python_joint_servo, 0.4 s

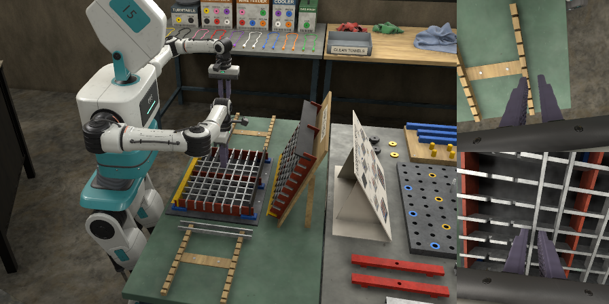R joints 87 -1 -95 86 -93 85 92, 395 83 51, 1 0 -100, -7 -100 0, 17. L joints 93 87 -80 116 96 -101 116, 350 421 161, 0 0 -100, -100 7 0, 18. Torso joints 370. Base. Camera 643 -1403 1082, -13 83 -54, 99 14 -2
right.servo_j([1.520, -0.023, -1.655, 1.497, -1.622, 1.485, 1.598])
right.gripper.move(0.017)
left.servo_j([1.617, 1.519, -1.394, 2.033, 1.671, -1.768, 2.020])
left.gripper.move(0.018)
torso.move(0.370)
base.move(0.000, 0.000, 0.000)

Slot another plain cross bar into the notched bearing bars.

right.servo_j([1.548, -0.020, -1.629, 1.506, -1.596, 1.512, 1.600])
